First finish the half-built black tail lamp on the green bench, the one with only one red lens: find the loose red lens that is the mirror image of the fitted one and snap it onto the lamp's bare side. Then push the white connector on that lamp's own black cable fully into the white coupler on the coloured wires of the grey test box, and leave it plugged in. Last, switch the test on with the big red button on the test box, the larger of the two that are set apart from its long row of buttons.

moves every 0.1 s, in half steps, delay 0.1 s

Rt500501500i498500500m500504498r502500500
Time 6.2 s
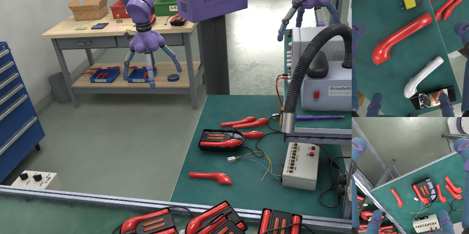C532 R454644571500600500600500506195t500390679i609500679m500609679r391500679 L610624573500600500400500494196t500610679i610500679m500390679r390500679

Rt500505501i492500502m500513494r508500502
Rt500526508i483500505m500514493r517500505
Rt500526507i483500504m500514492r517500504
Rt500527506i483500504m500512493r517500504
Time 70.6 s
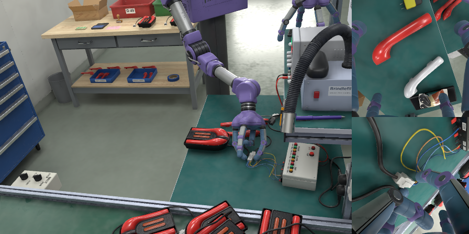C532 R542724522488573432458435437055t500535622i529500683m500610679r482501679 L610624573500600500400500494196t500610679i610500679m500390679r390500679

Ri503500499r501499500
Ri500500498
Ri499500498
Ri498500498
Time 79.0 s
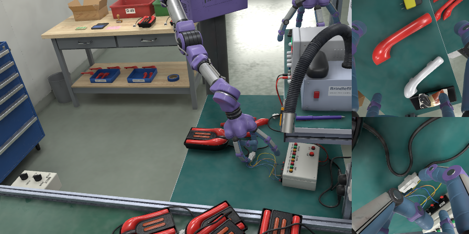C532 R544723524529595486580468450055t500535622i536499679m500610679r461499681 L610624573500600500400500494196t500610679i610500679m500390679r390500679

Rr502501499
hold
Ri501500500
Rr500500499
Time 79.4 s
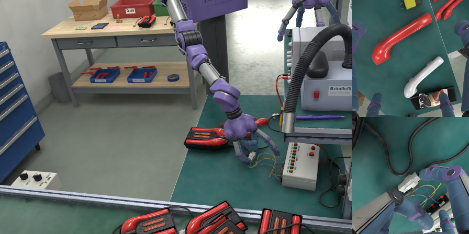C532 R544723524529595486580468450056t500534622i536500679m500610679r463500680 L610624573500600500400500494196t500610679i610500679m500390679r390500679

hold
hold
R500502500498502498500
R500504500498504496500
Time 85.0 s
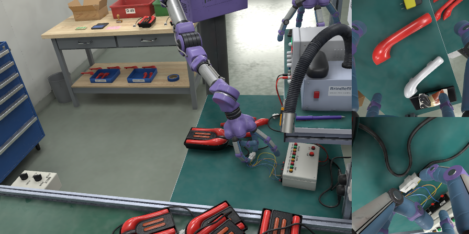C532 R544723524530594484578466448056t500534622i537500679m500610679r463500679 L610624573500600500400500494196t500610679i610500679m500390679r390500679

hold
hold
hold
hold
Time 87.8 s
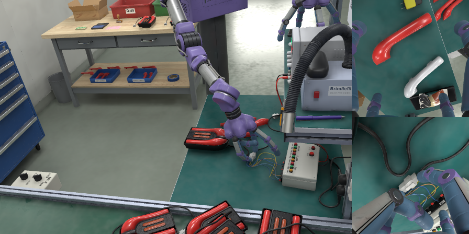C532 R544723524531594484578466448056t500534622i530500681m500610679r470500681 L610624573500600500400500494196t500610679i610500679m500390679r390500679

hold
hold
hold
hold
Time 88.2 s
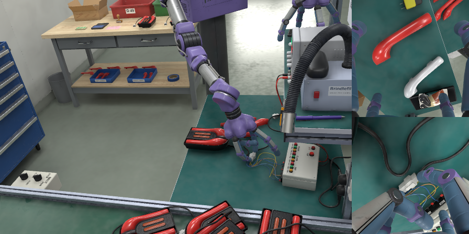C532 R544723524531594484578465448055t500535622i530500681m500610679r470500681 L610624573500600500400500494196t500610679i610500679m500390679r390500679

hold
hold
Rr513499494
Rr513499495
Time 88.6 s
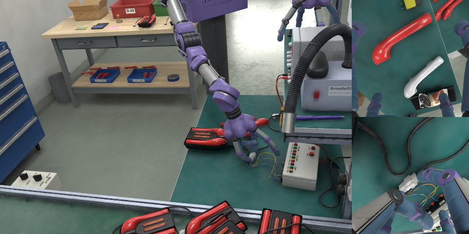C532 R544723524531594484578466448055t500535622i530500681m500610679r470500681 L610624573500600500400500494196t500610679i610500679m500390679r390500679

Ri487498495
Ri489499495r511499495
Ri492499499r509500498
Rr515500493
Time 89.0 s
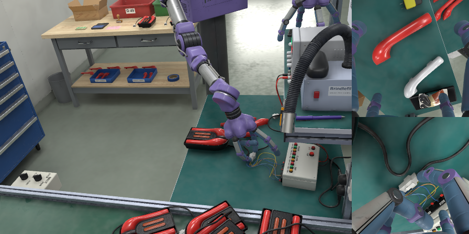C532 R544723524531594484578465448055t500535622i531500681m500610679r470500681 L610624573500600500400500494196t500610679i610500679m500390679r390500679

Ri491499499
Ri490499497
Ri488499496r512499494
Ri487499495
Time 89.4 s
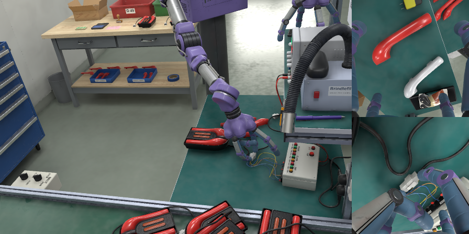C532 R544722524531594484578465448055t500535622i532500684m500610679r473501680 L610624573500600500400500494196t500610679i610500679m500390679r390500679

hold
Ri487500495
Ri487500495r512499495
Ri486500495
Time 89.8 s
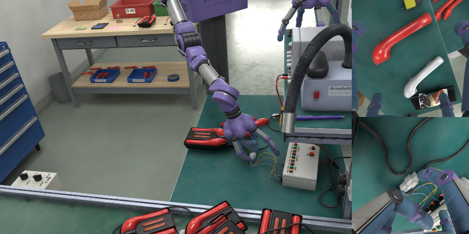C532 R544722524531594484578465448056t500534622i532500683m500610679r473501680 L610624573500600500400500494196t500610679i610500679m500390679r390500679

Rr511499495
Ri486499495
hold
Ri499499498r504499498
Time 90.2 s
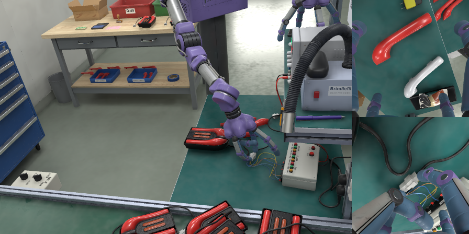C532 R544722524531594484578465448055t500535622i531500683m500610679r472501680 L610624573500600500400500494196t500610679i610500679m500390679r390500679

Ri489500497r508499499
hold
Ri489499498
Rr509500497
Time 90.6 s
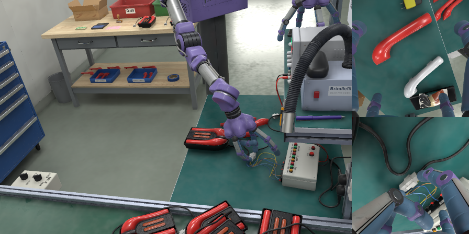C532 R544722524531594484578465448056t500534622i530501684m500610679r471500682 L610624573500600500400500494196t500610679i610500679m500390679r390500679

Ri491499498r510500497
hold
Ri491499497
Rr510500496
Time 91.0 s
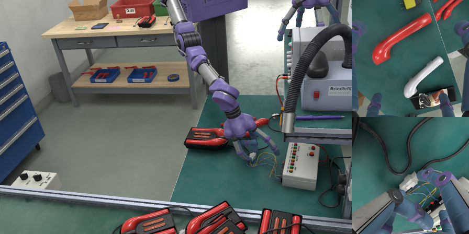C532 R544722524531594484578465448055t500535622i531500685m500610679r472500682 L610624573500600500400500494196t500610679i610500679m500390679r390500679

hold
hold
hold
R502510504498500502500r511500496
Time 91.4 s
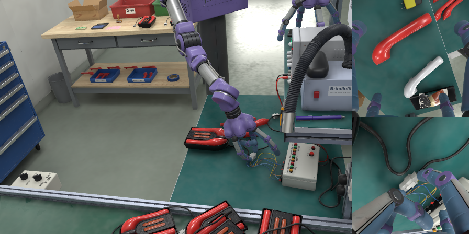C532 R544722524531594484578465448055t500535622i531500684m500610679r472501682 L610624573500600500400500494196t500610679i610500679m500390679r390500679

R503510506496500504500
R505508511496500504500
R507508511496500504500i491499497r512499495
Rr513499494
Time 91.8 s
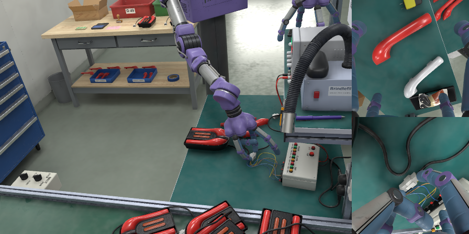C532 R544722525529594481579465449055t500535622i529501684m500610679r471501683 L610624573500600500400500494196t500610679i610500679m500390679r390500679

Ri494499498r515499493
Ri494499499
hold
Ri493500499
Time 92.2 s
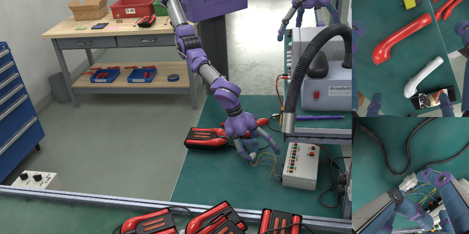C532 R544722525528594480579465449055t500535622i529500685m500610679r471501683 L610624573500600500400500494196t500610679i610500679m500390679r390500679

R503510506r515499494
hold
R503516506500500502500
R505520507498500502500
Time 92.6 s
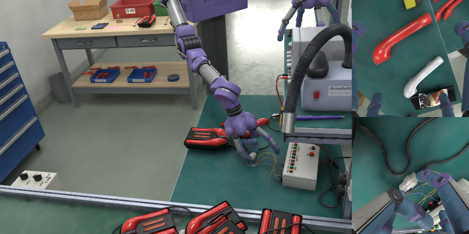C532 R544722525528594480579466450056t500534622i529501685m500610679r471501683 L610624573500600500400500494196t500610679i610500679m500390679r390500679

R505522509498500502500r516499493
R505526511498500504500i491499497r509499497
R505528511498500504500
R507528513
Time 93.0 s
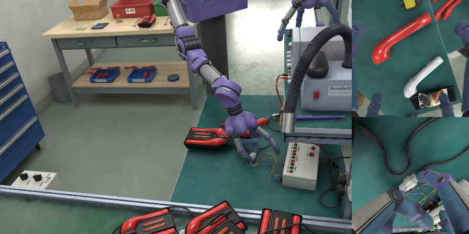C532 R545722526527594477580465451055t500535622i527502684m500610679r468501684 L610623574500600500400500494196t500610679i610500679m500390679r390500679

R507528513
R507526513
Ri494499498
Ri494499499
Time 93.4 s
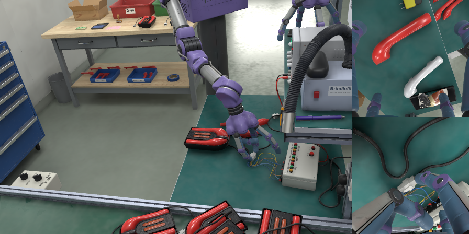C532 R545723526526594477580465451056t500534622i523502683m500610679r465502685 L610623573500600500400500494196t500610679i610500679m500390679r390500679

Ri493499498
Rr515498495
Ri493499498
Ri492499498
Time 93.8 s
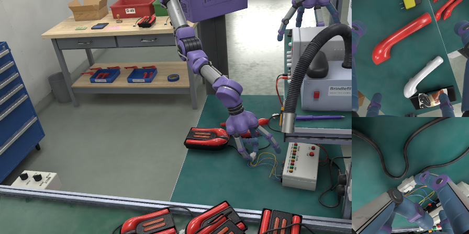C532 R545723527526594477580465451055t500535622i523502683m500610679r464502685 L610623573500600500400500494196t500610679i610500679m500390679r390500679

hold
R502522504
R502520502502500500500
R500516500504500500500
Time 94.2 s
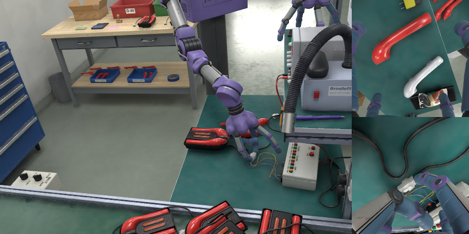C532 R545723527527594477580465451055t500535622i522502684m500610679r464502685 L610623573500600500400500494196t500610679i610500679m500390679r390500679

R500514500
R500512498502500498500
R498510498502500498500i491500496r514499495
R498508498i490500496
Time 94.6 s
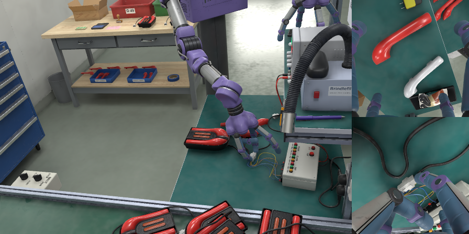C532 R545722526528594479580465450055t500535622i524502685m500610679r466501684 L610623573500600500400500494196t500610679i610500679m500390679r390500679

R498504498502500500500i489500496r512499496
R498502496r511499496
R498500496502502500500r509499497
R498502498i488499495r504498499
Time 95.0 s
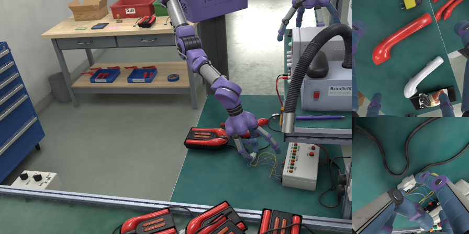C532 R545722525528594480579466450055t500535622i524502685m500610679r471502683 L610624573500600500400500494196t500610679i610500679m500390679r390500679

R498502498502500500500i487499495
Ri489499496r504499499
hold
Ri496499499r505499498
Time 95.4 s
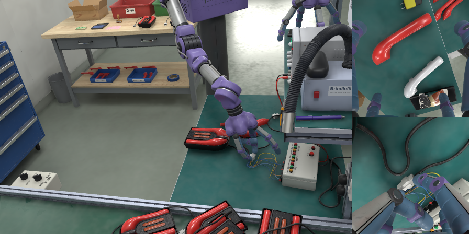C532 R545721525528594481579466449056t500534622i518502683m500610679r469501684 L610624573500600500400500494196t500610679i610500679m500390679r390500679

Ri497499499
Ri507500500r493500499
Ri507499501
Ri507499500
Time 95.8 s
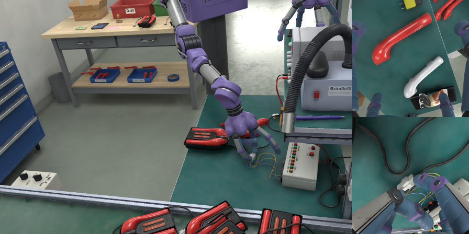C532 R544722525528594481579466449055t500535622i521502682m500610679r466501682 L610624573500600500400500494196t500610679i610500679m500390679r390500679

Ri507498500r492499500
Ri507498500r490499500
Ri506499501r494499501
Ri505500499r498499499
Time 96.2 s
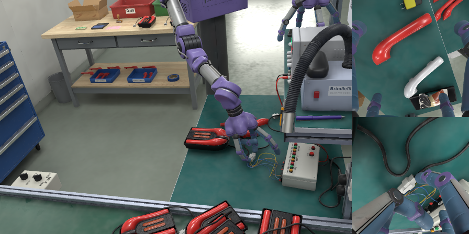C532 R544722525528594481579466449056t500534622i527501682m500610679r457501682 L610624573500600500400500494196t500610679i610500679m500390679r390500679

Ri506500500r501500498
Ri506499500r500500498
Ri503499499r500500498
hold
